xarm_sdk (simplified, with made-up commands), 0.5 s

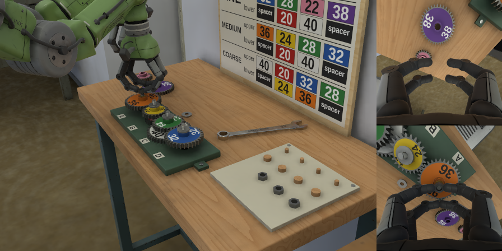R 429 51 63, 0 0 -100, -70 72 0, 13, tips 18 -14 130, 18 14 130, -18 6 130, -18 -6 130. L 476 243 107, 0 0 -100, -89 -45 0, 25, tips 18 21 130, 18 -20 130, -18 -20 130, -18 20 130. Base. Camera 92 -864 466, 39 79 -47, 88 -47 -7
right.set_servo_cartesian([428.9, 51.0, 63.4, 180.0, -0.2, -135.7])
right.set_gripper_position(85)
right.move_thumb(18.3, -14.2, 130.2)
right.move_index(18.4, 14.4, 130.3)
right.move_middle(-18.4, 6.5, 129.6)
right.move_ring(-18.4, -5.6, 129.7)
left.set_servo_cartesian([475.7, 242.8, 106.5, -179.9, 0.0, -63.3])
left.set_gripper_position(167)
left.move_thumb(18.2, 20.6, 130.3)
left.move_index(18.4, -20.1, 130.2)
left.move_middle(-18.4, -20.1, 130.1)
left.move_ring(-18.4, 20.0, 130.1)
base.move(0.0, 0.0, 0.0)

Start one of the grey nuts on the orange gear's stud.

right.set_servo_cartesian([429.4, 50.3, 65.4, 180.0, -0.1, -136.2])
right.set_gripper_position(109)
right.move_thumb(18.3, -15.7, 130.4)
right.move_index(18.4, 16.7, 130.6)
right.move_middle(-18.4, 7.5, 129.7)
right.move_ring(-18.4, -6.7, 129.8)
left.set_servo_cartesian([475.4, 241.0, 106.6, -179.9, 0.0, -63.3])
left.set_gripper_position(165)
left.move_thumb(18.2, 20.0, 130.2)
left.move_index(18.4, -20.4, 130.3)
left.move_middle(-18.4, -20.4, 130.2)
left.move_ring(-18.4, 20.2, 130.2)
base.move(0.1, 0.1, 0.0)
